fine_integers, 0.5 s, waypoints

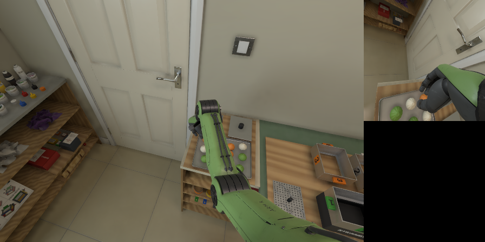R 625 -147 167, -16 -26 -95, 88 40 -26, 18, tips 15 30 125, 24 63 126, 6 63 125, -10 40 66. Base. Camera 133 -8 821, 67 -8 -74, -11 -99 0
62529,-14680,16746,-16528,-26242,4831,1826,1537,3008,12453,2368,6323,12569,645,6345,12499,-999,4024,6589,0,0,0

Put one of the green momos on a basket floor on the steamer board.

62239,-14855,16902,-16578,-26259,4829,1809,1540,2994,12455,2417,6359,12567,643,6350,12496,-1004,4051,6573,-78,0,5
